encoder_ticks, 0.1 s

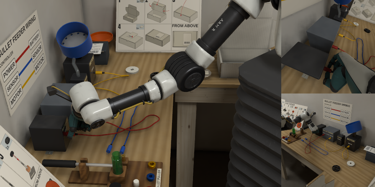R joints 33 15 51 -16 -85 135, 518 -479 41, 41 -7 -91, -66 -70 -25, 5, tips 17 32 106, 18 60 108, 7 45 63, -10 43 56, -22 42 51. Torso joints 426. Base. Camera 883 451 809, -49 -69 -53, -80 59 -4
2424,2223,2629,1863,1082,3589,5,17,32,106,18,60,108,7,45,63,-10,43,56,-22,42,51,426,0,0,2048

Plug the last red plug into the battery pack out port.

2389,2227,2715,1867,1046,3543,15,17,26,106,16,69,107,7,44,69,-10,41,62,-21,40,56,426,0,0,2048
